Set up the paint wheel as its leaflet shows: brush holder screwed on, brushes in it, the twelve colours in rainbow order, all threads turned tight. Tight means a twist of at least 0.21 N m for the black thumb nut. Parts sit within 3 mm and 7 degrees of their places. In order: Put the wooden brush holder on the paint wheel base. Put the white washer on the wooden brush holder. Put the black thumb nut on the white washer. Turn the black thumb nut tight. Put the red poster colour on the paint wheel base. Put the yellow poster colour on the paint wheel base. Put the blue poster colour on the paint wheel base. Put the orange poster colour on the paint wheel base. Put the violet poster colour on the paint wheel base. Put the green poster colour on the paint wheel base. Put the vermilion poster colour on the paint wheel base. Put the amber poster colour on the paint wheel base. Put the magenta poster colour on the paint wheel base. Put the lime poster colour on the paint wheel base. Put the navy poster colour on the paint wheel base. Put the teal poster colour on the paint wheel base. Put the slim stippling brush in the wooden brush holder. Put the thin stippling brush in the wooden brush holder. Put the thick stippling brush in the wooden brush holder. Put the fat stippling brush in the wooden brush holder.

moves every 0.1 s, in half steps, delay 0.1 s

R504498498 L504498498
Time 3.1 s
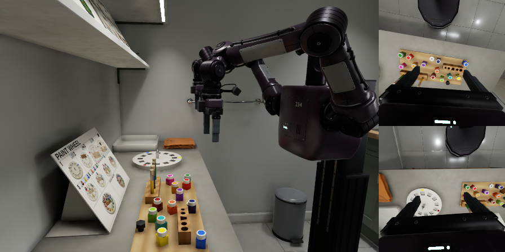C511 R512535551500600500516500401110e585464574 L517545442500600500516500401110e581468400

B501500503
B503498512
B505496524
L499502497 B508495535
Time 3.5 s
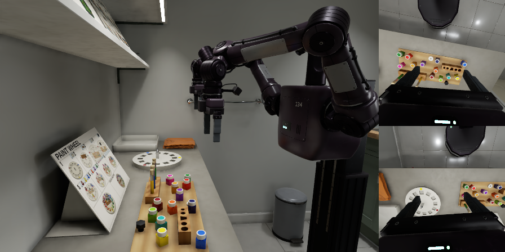C511 R509535547500600500520500402110e580464573 L518544438500600500519500402110e583468399

B510494545
B512493555
B514492563
B516492568
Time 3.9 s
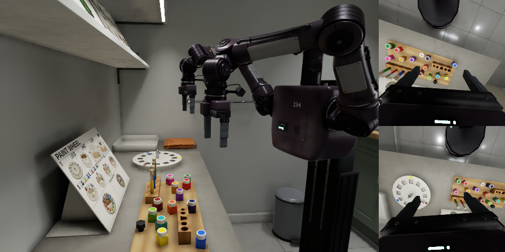C511 R494535528500600500535500406110e560464565 L520545422500600500535500406110e592468394

B517491573
B517491575
R503498499 B517490576
B517491574
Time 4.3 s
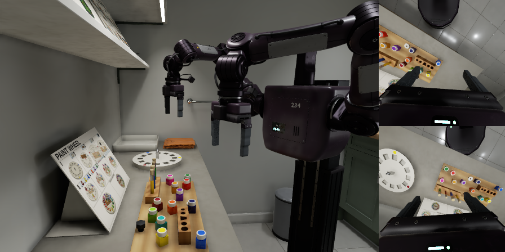C511 R479535496501600500556500417110e535464548 L529545400500600500556500417110e605468388

B516491572
B515492567
B514492560
B512493551
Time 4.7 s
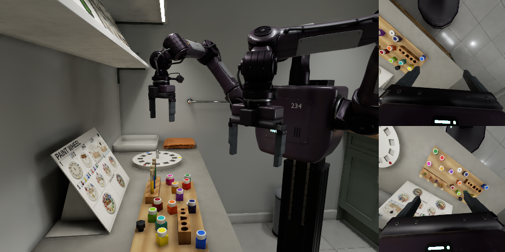C511 R472535466500600500572500430110e516464528 L541545382500600500572500430110e618468386

B509494542
B507496531
B504498520
B502499508
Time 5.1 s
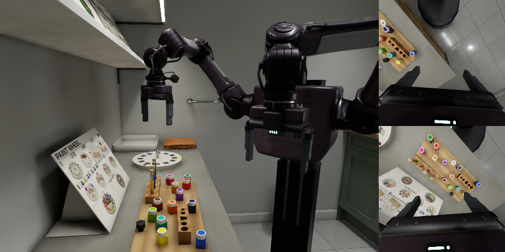C511 R471535451500600500579500438110e509464517 L548545374500600500578500438110e624468387

hold
hold
hold
hold
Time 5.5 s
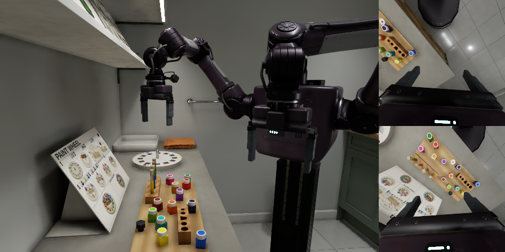C511 R471535451500600500579500438110e508464517 L548545374500600500578500438110e624468387

hold
hold
hold
L503498502
hold
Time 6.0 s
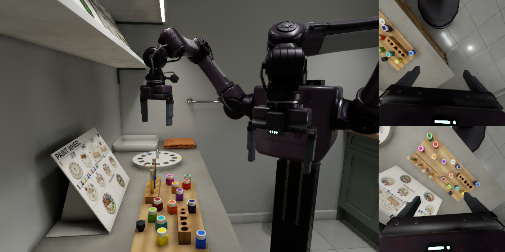C511 R471535451500600500579500438110e508464517 L548545374500600500578500438110e624468387

hold
R503492499 L503494499
R504482501e497484493 L503484499e496486499
R504472501e496472495 L504472501e497472498
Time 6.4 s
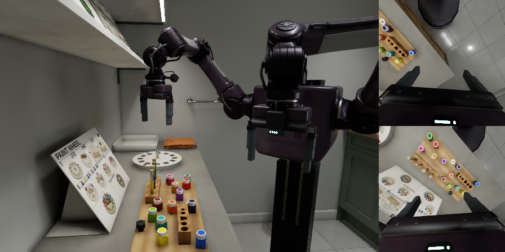C511 R470533451500600500579500438110e509463517 L548543374500600500578500438110e624467387

R504462501e497462493 L504462501e496464499
R503454502e501458491 L503454502e494460501
R503448502e502454489 L503448502e493458503
R504450501e502456489 L504450501e493458503
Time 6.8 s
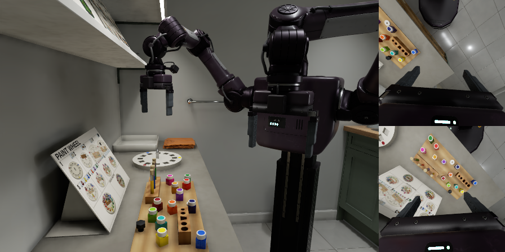C511 R471523451500600500579500438110e509454517 L548533374500600500578500438110e624458387

R503454499e499458490 L503456499e494460501
R503458499e498460492 L503460499e494462501
R504462501e497462493 L503462499e494462498
R503460502e497460493 L504460501e494462498
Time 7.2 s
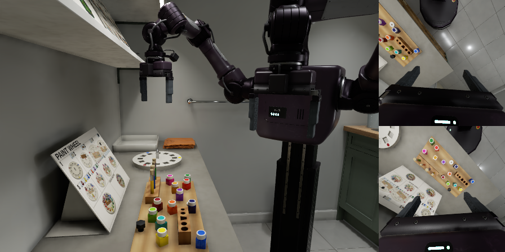C511 R471514451500600500579500438110e509445516 L548524374500600500578500438110e624448387

R503456502e497458493 L503458502e496460499
R504456501e497458493 L503458502e494460501
R504458501e498460492 L504460501e493462500
R504460501e498460492 L503460499e493462500
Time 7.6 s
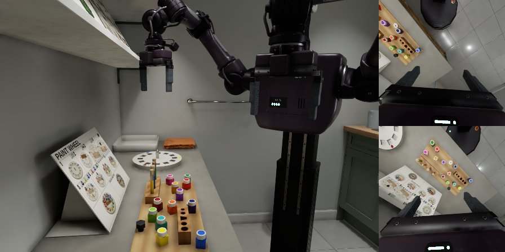C511 R471505451500600500579500438110e509435517 L548515374500600500578500438110e624439387

R504458501e498460492 L503458499e494462501
R502460501e497460493 L504460501e496462499
R503458502e497460493 L504460501e496462499
R504460501e497460493 L503460502e494462498
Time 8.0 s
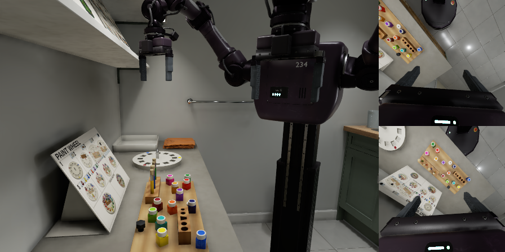C511 R470496451500600500579500438110e509426517 L548506374500600500578500438110e624430387

R504460501e497460493 L503460502e494462498
R504466501e494462494 L504466501e495464497
R504476501e493472496 L504478501e494472494
R503488499e494486494 L504490501e495488497
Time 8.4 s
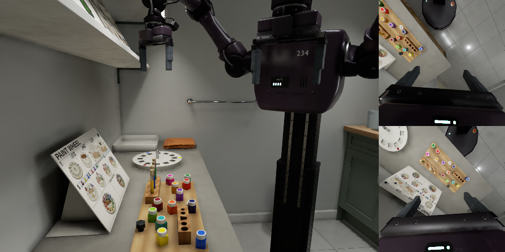C511 R471489451500600500579500438110e508419517 L548499374500600500579500438110e624422387

hold
hold
hold
hold
R504514515499486502460e503500507
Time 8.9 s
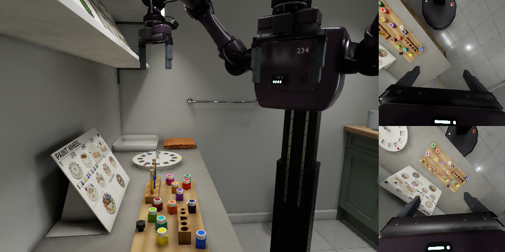C511 R470489450500600500579500438110e508418517 L548499374500600500578500438110e624422386

R505534529499472502460e506502523
R505552544500460500460e497512537
R505566551500450500460e488522543
R502572554500444500460
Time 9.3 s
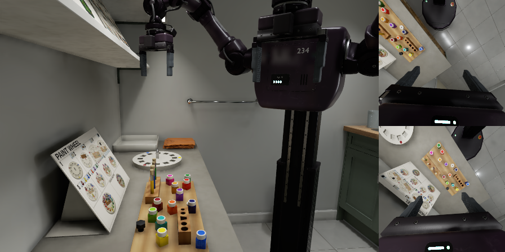C511 R471498458500600500591500459084e508421526 L548499374500600500578500438110e624422386

R504572555500442500472
R504572555499444502500
R505572554499444502500
R505572554502444501500
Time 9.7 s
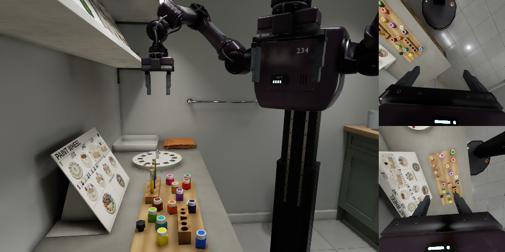C511 R471515470500600499600500502049e506428537 L548499374500600500578500438110e624422386

R504572555502444501500
R504572555500444500500e502516523
R504572555499444502500e503510517
R504570555501444503500
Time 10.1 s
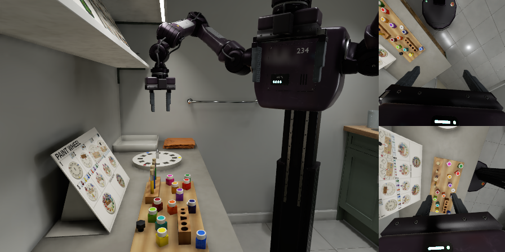C511 R471532482501600499590500544049e507432543 L548499374500600500578500438110e624422386

R504572555502442501500
R504572555500442500500
R504572555499444502500
R504572555501444503500
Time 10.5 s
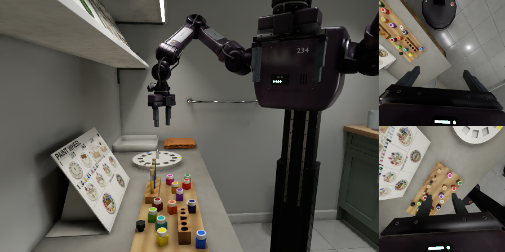C511 R471548494501600500562500578049e506434544 L548499374500600500578500438110e624422386

R505574554502444501500
R507576543500444500500
R512580529499442502500
R517576499499442502500
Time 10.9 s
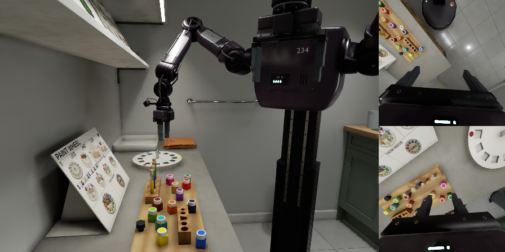C511 R472566504501600500523500597049e501440543 L548499374500600500578500438110e624422386

R525566466499444502500
R526544438501444503500e457568488
R528522422502446501500e462574489
R523508429500454500500
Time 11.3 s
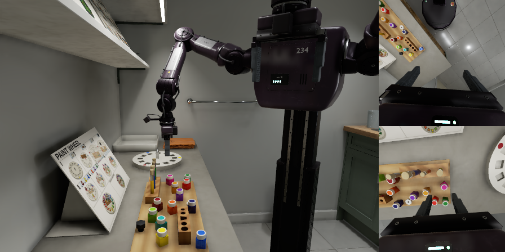C511 R476579495500600500480500598049e492454541 L548499374500600500578500438110e624422386

R518500444499464502500
R515496452499470502500e486558500
R514496454500470500500e480536480
R512496453500468500500e474494445
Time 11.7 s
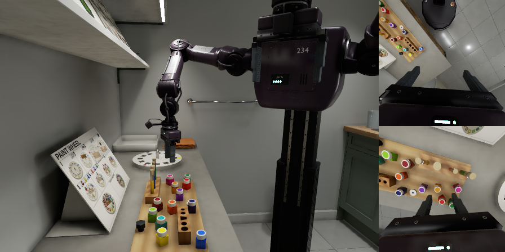C511 R480580482500600500453500588049e488464540 L548499374500600500578500438110e624422386

R515498448500468500500e471466421
R519496438500464500500e474458409
R523496426500456500500e479462395
R524498417500448500500e484474386
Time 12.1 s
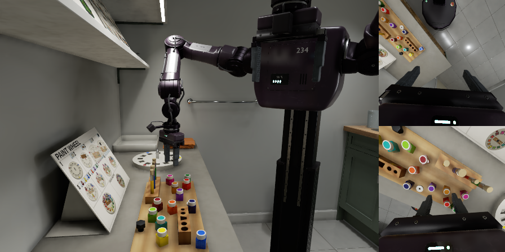C511 R483580470500600501431499572049e482457520 L548499374500600500578500438110e624422386

R525498411498444499500e492480389
R525496411498444499500
R525496411499444502500e504496407
R525498411499444502500
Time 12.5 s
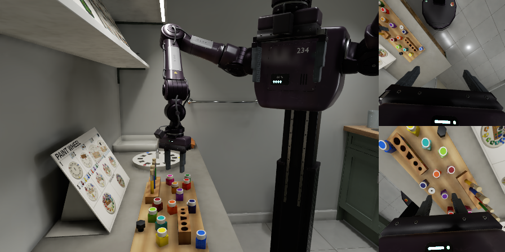C511 R488580450500600500407500537049e482454497 L548499374500600500578500438110e624422386

R525498411498444499500
R524498413498448499500e514512425
R517500442499468502500e508518452
R508500481499490502500e503508481
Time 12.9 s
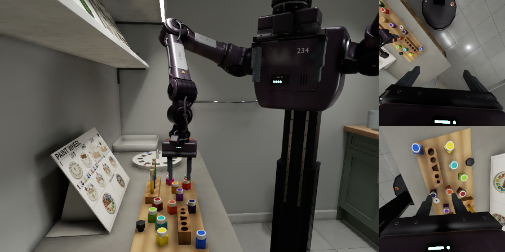C511 R493580431500600500400500497049e485455481 L548499374500600500578500438110e624422386

hold
hold
R501498503500500500500
B499500500
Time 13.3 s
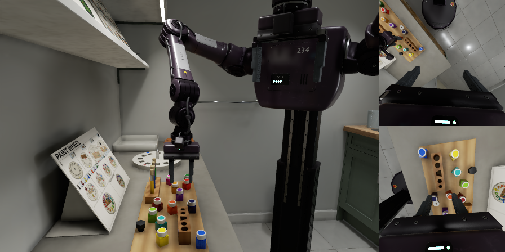C511 R493580430500600499400500496049e485455481 L548499374500600500578500438110e624422386

B491497499
B477493498
B466491497
B466491496
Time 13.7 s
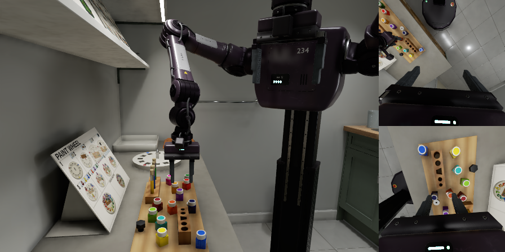C511 R495581435500600500400500496049e488455490 L550500378501600501578500438110e628422394

B476493497
hold
hold
hold
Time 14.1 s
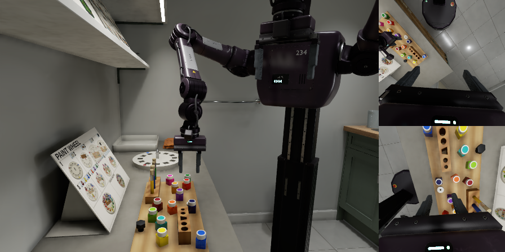C511 R499579448499600499400499497049e491455496 L554497392500600499578499437110e628422401

hold
hold
hold
hold
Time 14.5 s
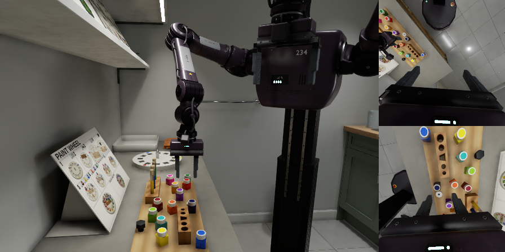C511 R498580444500600500400500497049e490455496 L552499387500600500578500437110e629422400

hold
hold
hold
L504500498 B502501500
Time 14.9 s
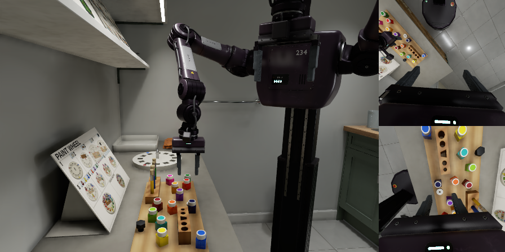C511 R498580445500600500400500497049e491455496 L553499389500600500578500437110e628422400

R505496503 B509504500
B520508500
L502500497 B527511501
B529511501
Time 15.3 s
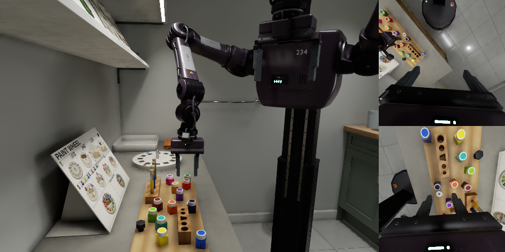C511 R497579440499600499400499497049e488455488 L552498384500600499578500437110e626422393

B525509501
B515506500
hold
hold
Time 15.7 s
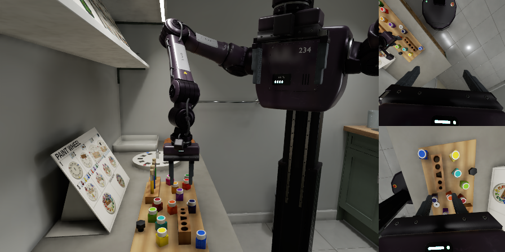C511 R493581428500600501400500496049e486455481 L547500371501600501578500437110e625422385

hold
hold
hold
hold
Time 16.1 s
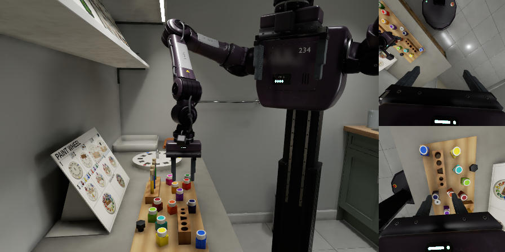C511 R494579431500600499400500497049e486455482 L549498375500600499578500437110e624422386

hold
hold
hold
hold
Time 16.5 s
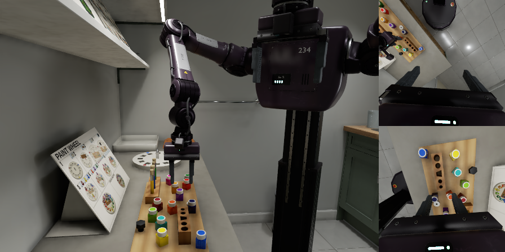C511 R494580430500600500400500496049e486455482 L548499373500600500578500437110e625422385

R497484519
R489468538
R482448560
R478434577
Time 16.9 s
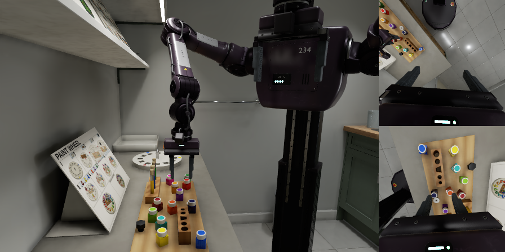C511 R492575436500600500400500496049e485450492 L548499373500600500578500437110e624422386

R479430587
R479430589 L505498503
R481432590
R481438590e525510622
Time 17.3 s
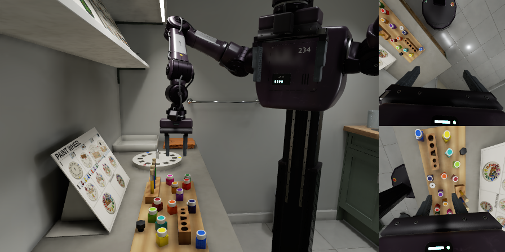C511 R487560455500600499400500496049e489444519 L549498374500600500578500437110e624422386

R486454579e521532610
R491466568e520538585
R491472564e526520565
R493476568e539484550
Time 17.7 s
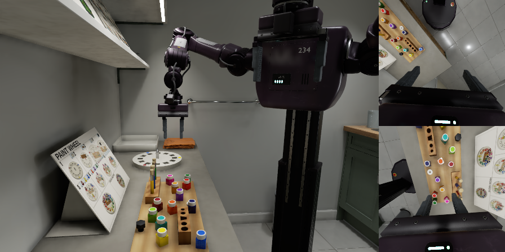C511 R483551471500600499400500496049e494451541 L548499374500600500578500437110e624422386

R498478575e552456544
R500480579e560448540
R502488590e568446535
R502496605
